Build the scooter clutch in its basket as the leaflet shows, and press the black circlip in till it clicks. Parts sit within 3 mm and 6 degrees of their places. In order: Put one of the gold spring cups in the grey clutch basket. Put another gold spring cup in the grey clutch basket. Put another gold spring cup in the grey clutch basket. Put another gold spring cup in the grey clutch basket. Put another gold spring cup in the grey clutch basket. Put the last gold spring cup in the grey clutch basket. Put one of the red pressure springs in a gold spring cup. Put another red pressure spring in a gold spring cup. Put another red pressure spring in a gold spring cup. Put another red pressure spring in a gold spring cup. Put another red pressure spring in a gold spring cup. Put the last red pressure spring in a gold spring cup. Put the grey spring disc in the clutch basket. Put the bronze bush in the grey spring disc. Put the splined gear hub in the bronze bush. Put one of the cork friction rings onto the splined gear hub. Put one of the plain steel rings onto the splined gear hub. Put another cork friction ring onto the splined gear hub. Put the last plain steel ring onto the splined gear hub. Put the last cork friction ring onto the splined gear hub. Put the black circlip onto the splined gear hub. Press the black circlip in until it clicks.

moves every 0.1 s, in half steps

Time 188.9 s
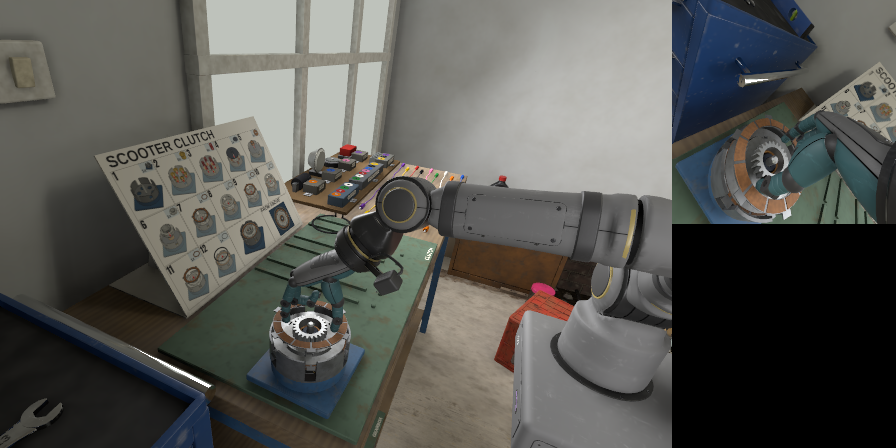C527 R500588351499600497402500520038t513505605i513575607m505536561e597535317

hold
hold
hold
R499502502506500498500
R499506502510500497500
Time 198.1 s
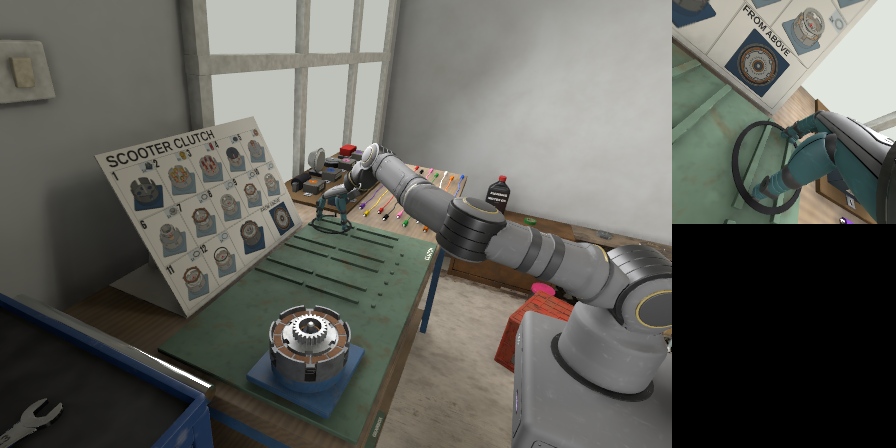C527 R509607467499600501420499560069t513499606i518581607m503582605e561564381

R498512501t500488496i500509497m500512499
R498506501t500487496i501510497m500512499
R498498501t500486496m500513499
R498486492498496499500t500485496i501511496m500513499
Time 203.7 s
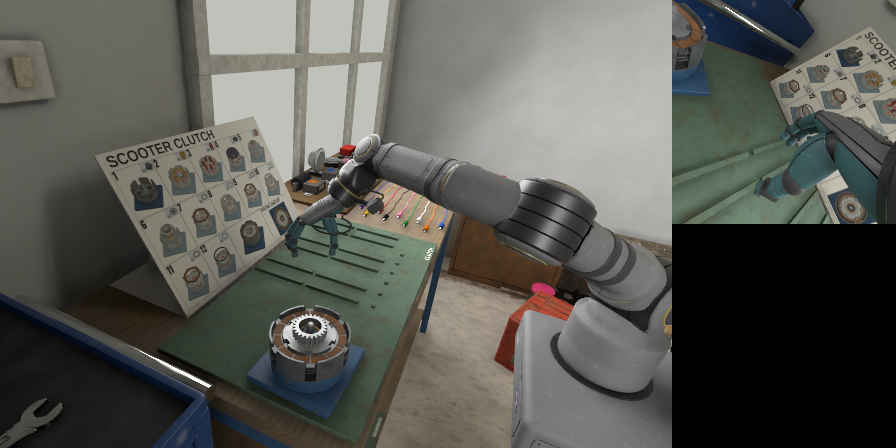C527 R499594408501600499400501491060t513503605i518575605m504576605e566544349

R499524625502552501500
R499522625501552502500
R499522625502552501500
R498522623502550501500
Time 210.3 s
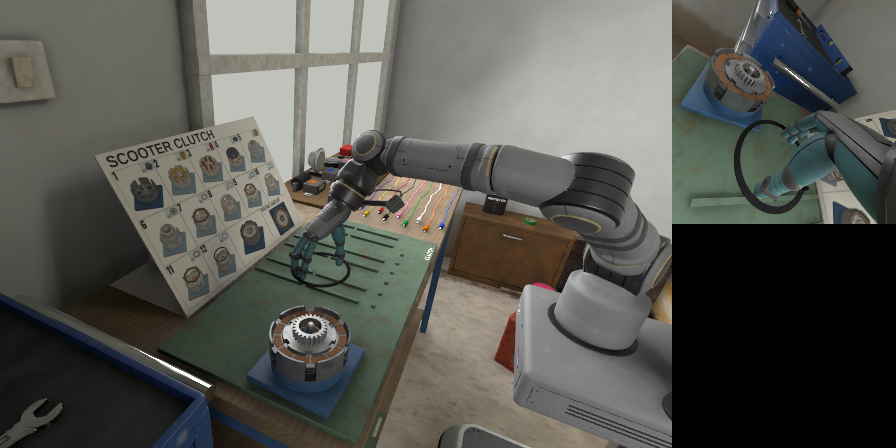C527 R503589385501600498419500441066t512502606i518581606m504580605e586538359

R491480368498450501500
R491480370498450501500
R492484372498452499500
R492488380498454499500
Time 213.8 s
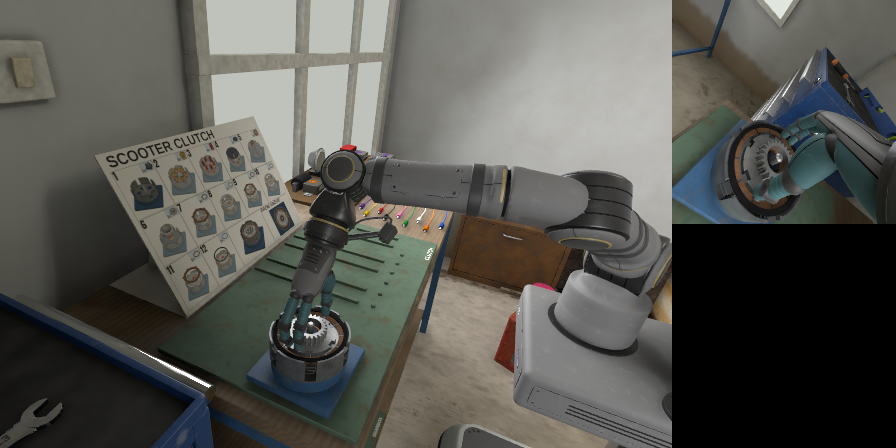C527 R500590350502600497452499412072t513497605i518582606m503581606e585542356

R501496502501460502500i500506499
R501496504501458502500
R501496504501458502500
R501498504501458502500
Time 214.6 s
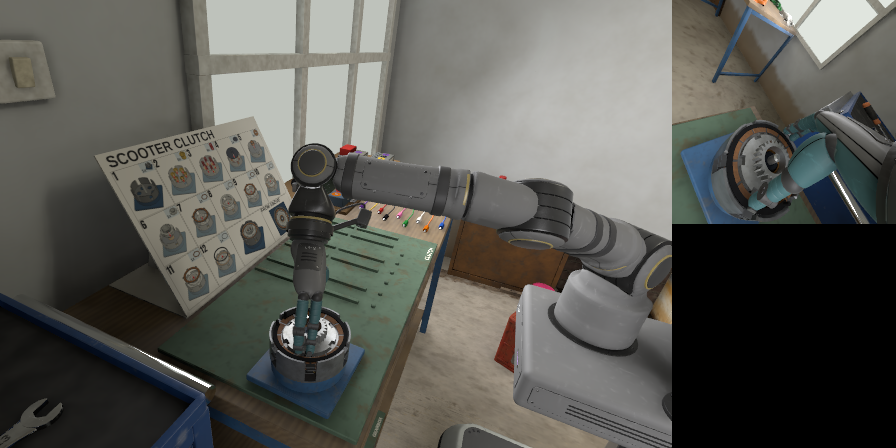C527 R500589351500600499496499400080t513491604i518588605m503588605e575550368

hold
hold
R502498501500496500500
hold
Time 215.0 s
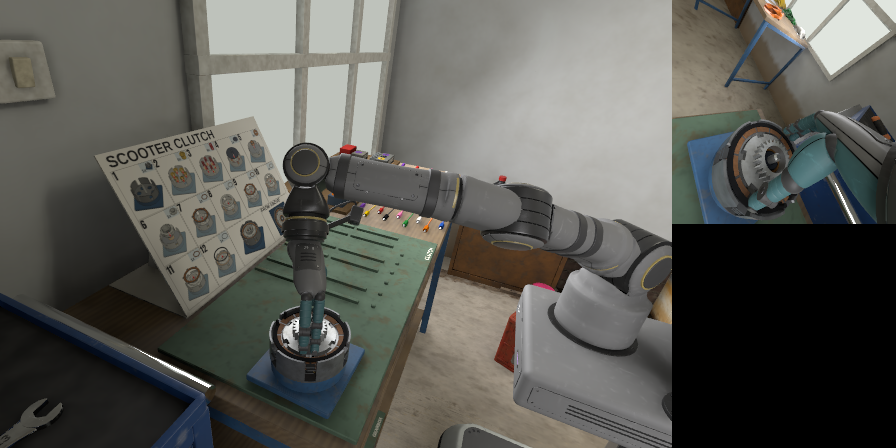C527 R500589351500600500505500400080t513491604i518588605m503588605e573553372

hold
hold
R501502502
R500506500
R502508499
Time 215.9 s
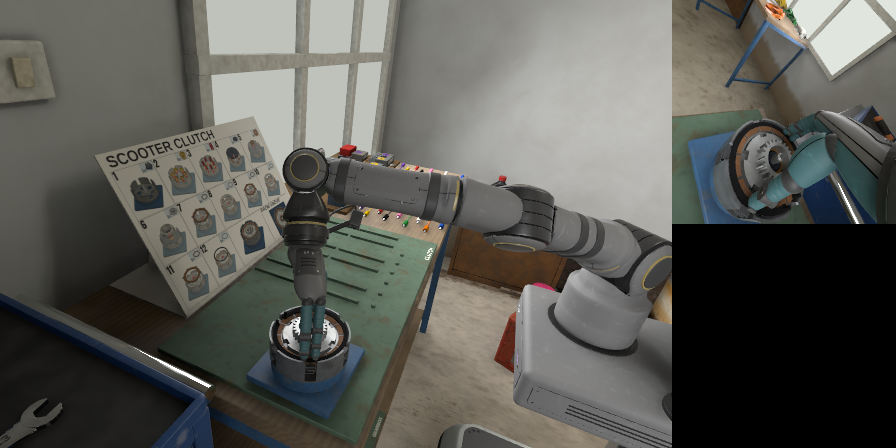C527 R500591350500600500506500400080t513491604i518588605m503588605e573553371

R501512502498500501500
R501516502m501500500
R501520502
R499524502499500498500
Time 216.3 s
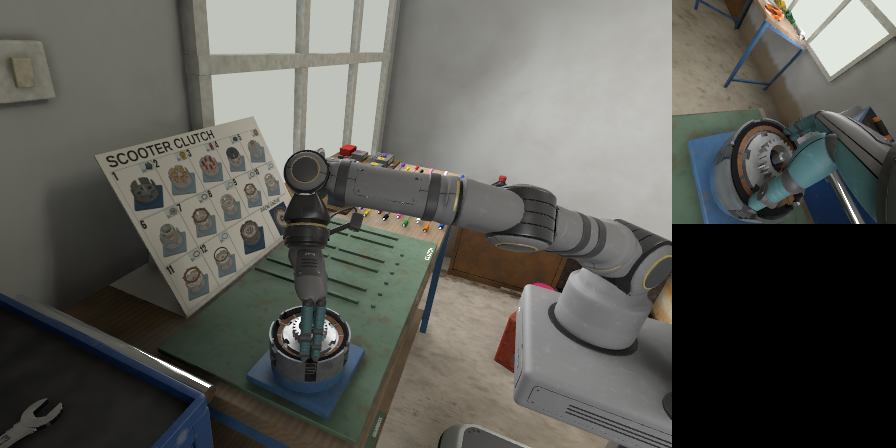C527 R500592350499600498506498400080t512490603i518588605m503589604e573553370

R499526502499500498500
R499528502
R499530502
Rt502501500m501499502
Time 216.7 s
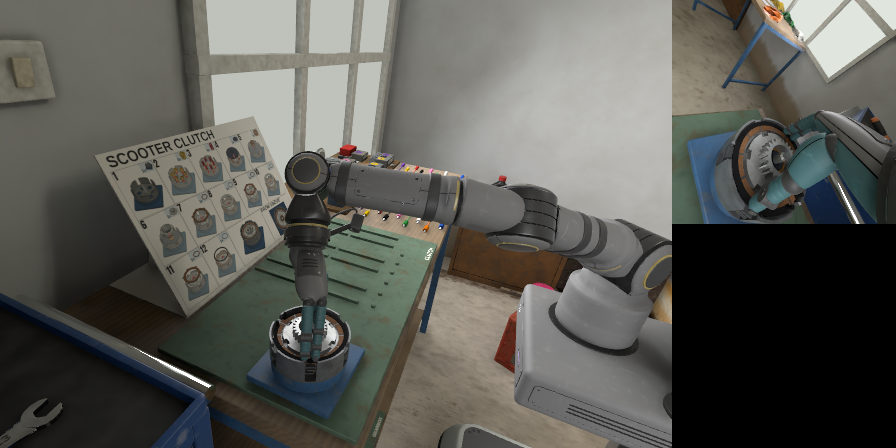C527 R501592350499600497506497400080t511490603i517588605m503589604e573553370

R498530501
Rt503502500i501499500m502499502
R498528501t503502501
R498520501
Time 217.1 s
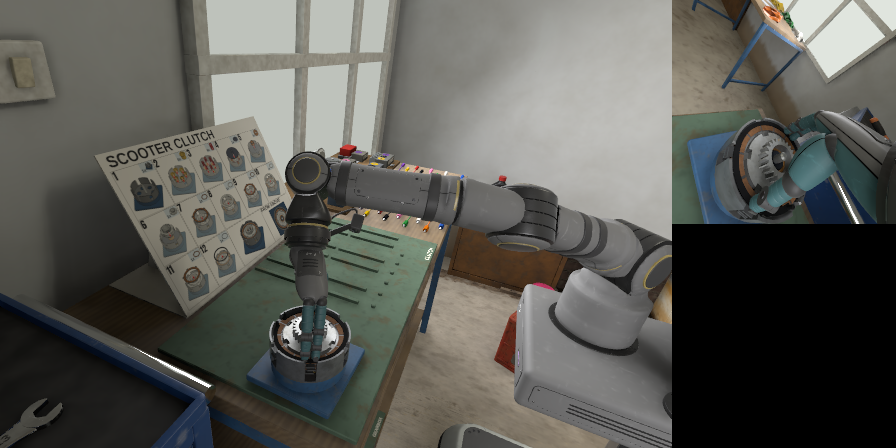C527 R501592350499600496506496400080t511490603i517589604m503589605e573553370

R498510501506500498500t503502501m502498502
R498500501508500498500t503503502m501497502
R498492501t502521504i500487503m500493501
R498484501t501528504i499483504m500490501
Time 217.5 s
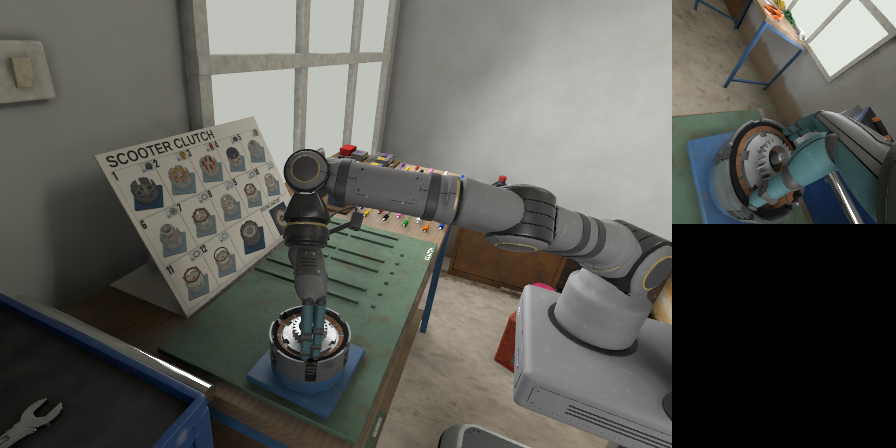C527 R500591350500600498506499400074t513498606i518582606m504586606e573553371

R501480502504500499500t500518503i499489503m500493500
R501480504t499488497i500508498m500504499
Rt500478496i500513497
Rt500479495
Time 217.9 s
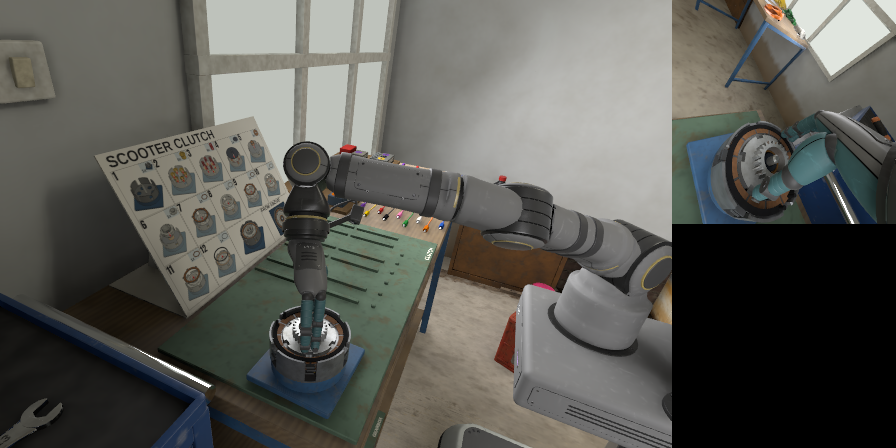C527 R500589350500600500506500400078t513495605i517583606m504586605e573553372

Rt500491498
Rt500499500
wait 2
R500504500
R500510500
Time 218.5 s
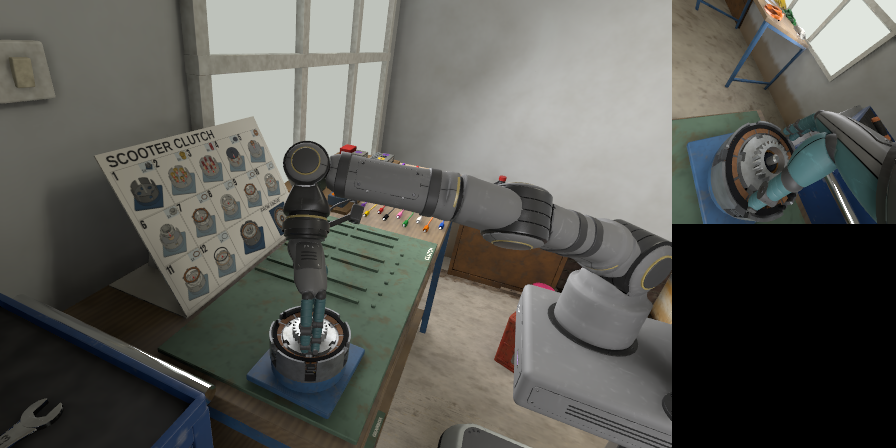C527 R500589350500600500506500400080t513491604i517587605m504588605e573553372

R500514500
R501512502
R501510502
R501510502
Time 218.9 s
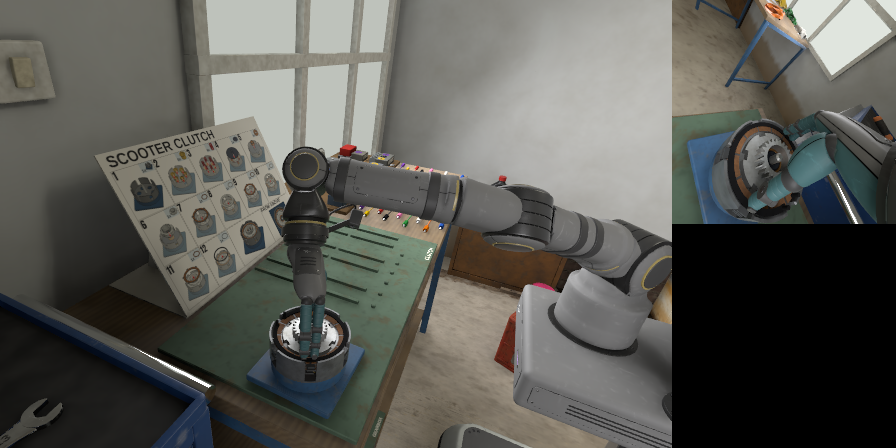C527 R500591350500600500506500400080t513491604i517587605m504588605e573553371

R501512502
R501512502498500501500
R501518502
R501522502498500499500m500501501
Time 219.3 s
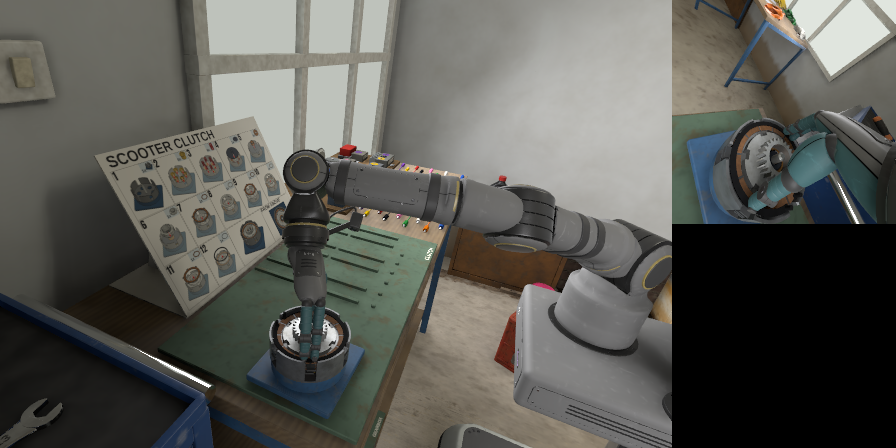C527 R500592350499600499506499400080t513490603i517587605m504588604e573553371

R501524502
R499528502499500498500
R499530502m500501502
R499532502t501502501i501500500
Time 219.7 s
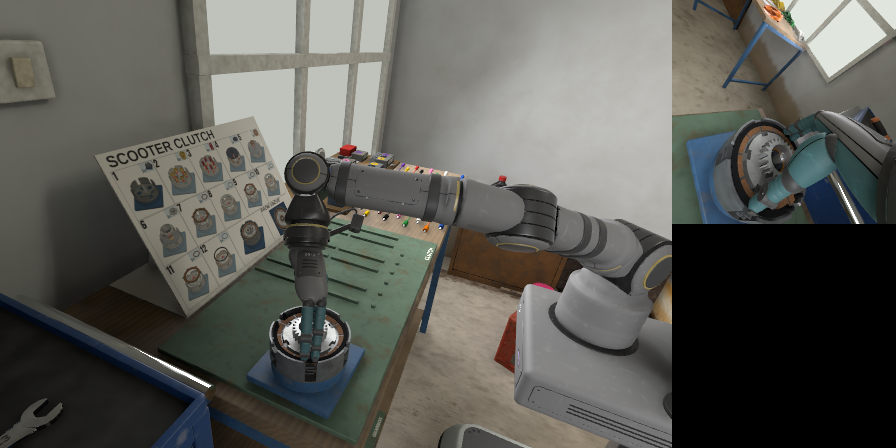C527 R501592350499600497506497400080t512489603i517588605m503588604e573553370

R499532502t502502501
Rt502503501
Rm501501502
R498528501t503504501
R498520501i502499500
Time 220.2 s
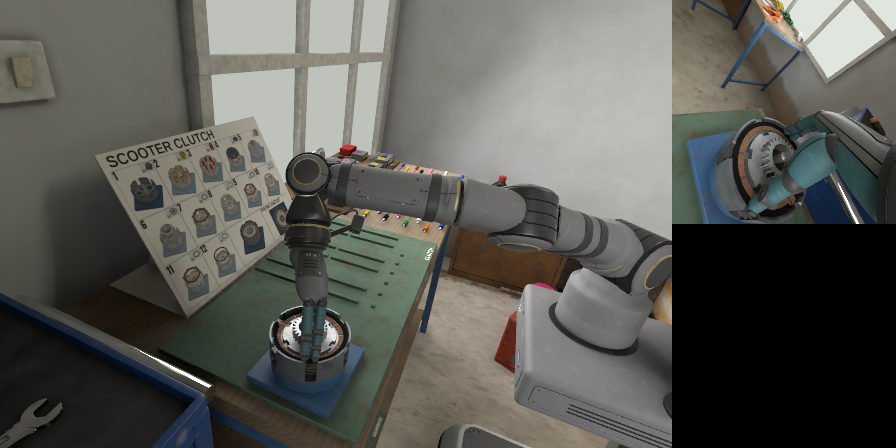C527 R501592350498600496506496400080t511489603i517588604m503588605e573553370

R498508501507500496500m501501502
R498498501t503504502
R499490498508500498500
R499482498i500503499
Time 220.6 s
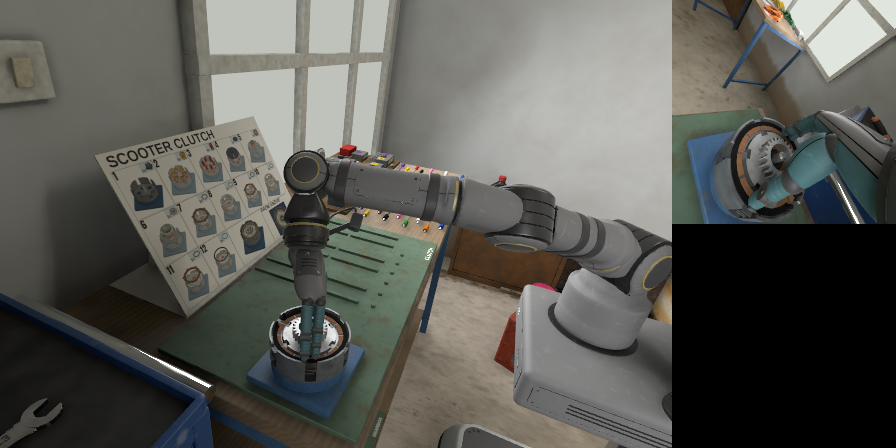C527 R500592350500600498506498400080t514492604i518584606m504588606e573553371

R500476500
R501478502t499499500
Rt498498499m500500499
hold
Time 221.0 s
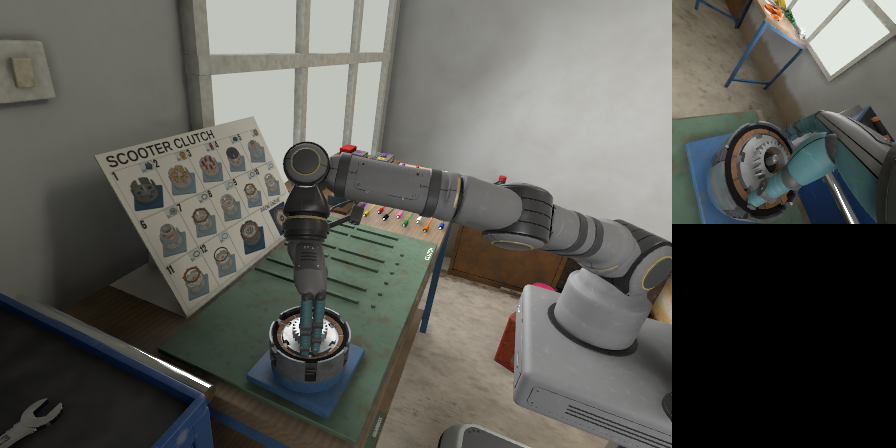C527 R500589350500600500505500400080t514492604i518585606m504589607e573553372

hold
hold
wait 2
R504482501t500498500i500504499m499501500
R510464497
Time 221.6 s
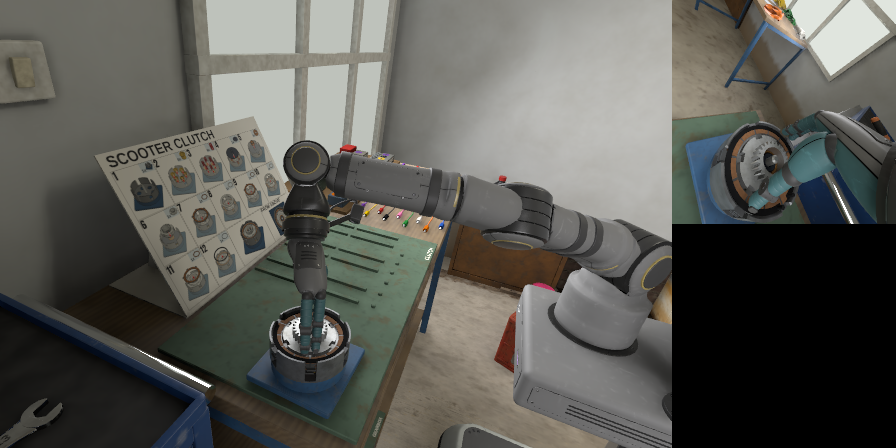C527 R500588350500600500506500400080t512491603i518586605m504588606e573553372

R528446488
R546436479
R564432470m500501499
R574434467
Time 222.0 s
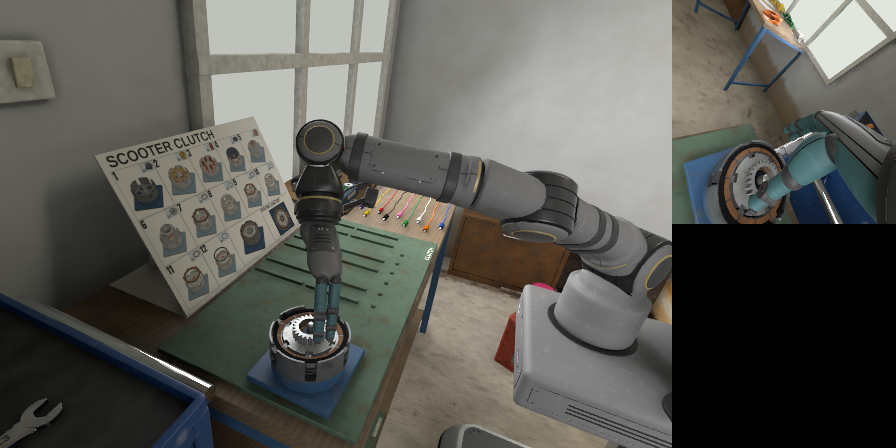C527 R506579347500600500505500400080t512489603i518589604m503589606e578545366

R569444471
R558456476
R538472486
hold
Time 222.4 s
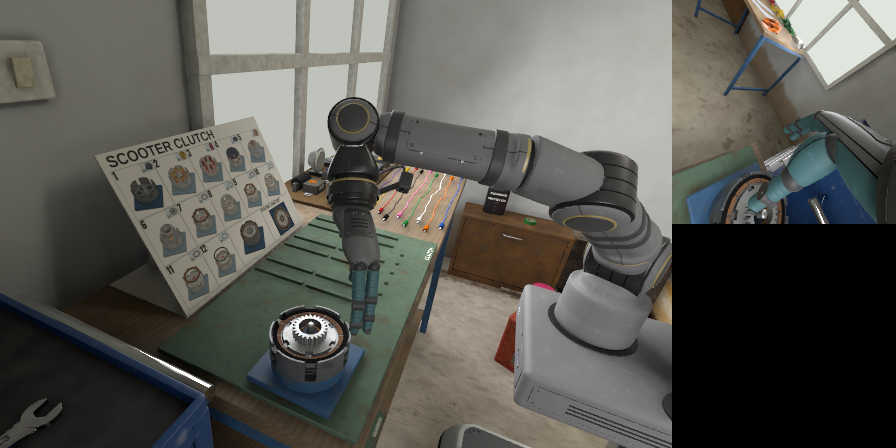C527 R515572343499600500505500400080t512489603i518589604m503590605e587536358

hold
hold
hold
hold
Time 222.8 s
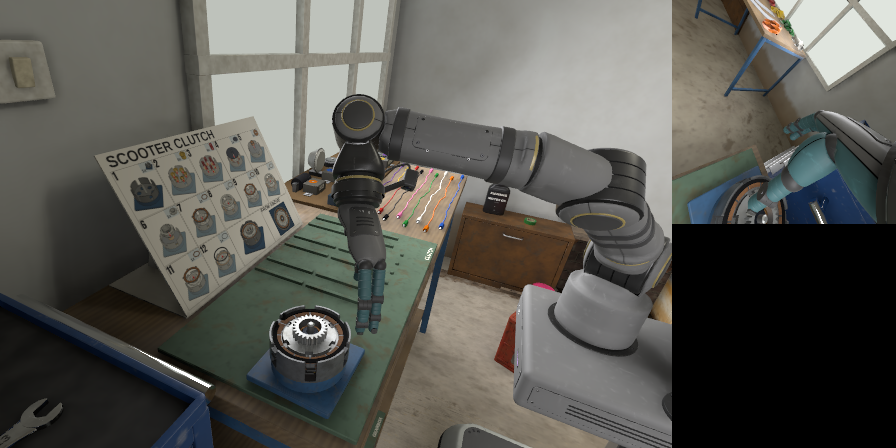C527 R516571343500600500505500400080t512489603i518589604m503590605e588536358

hold
hold
hold
hold
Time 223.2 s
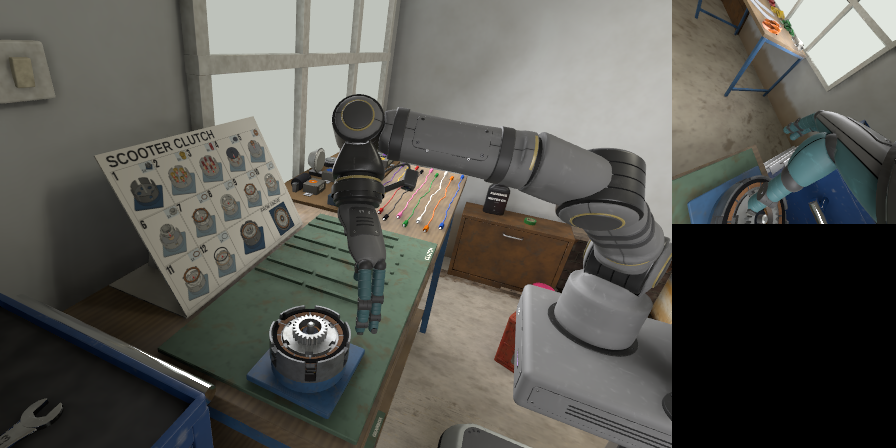C527 R516571343500600500505500400080t512489603i518589604m503590605e588536358

hold
hold
hold
hold
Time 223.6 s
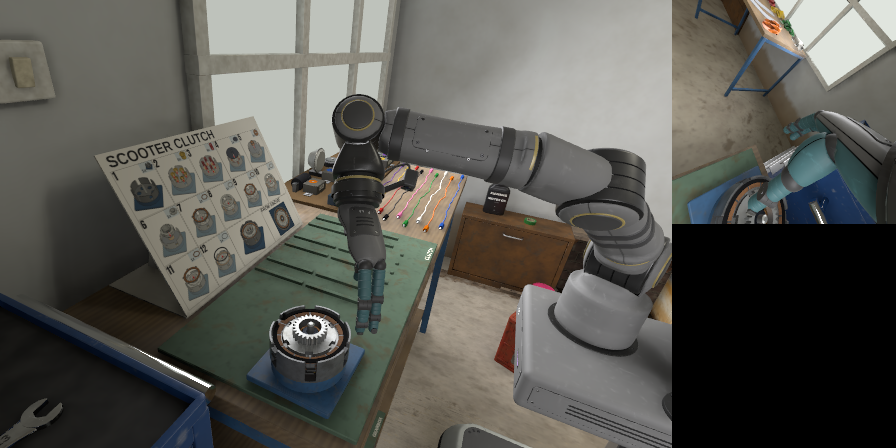C527 R516571343500600500505500400080t512489603i518589604m503590605e588536358

done
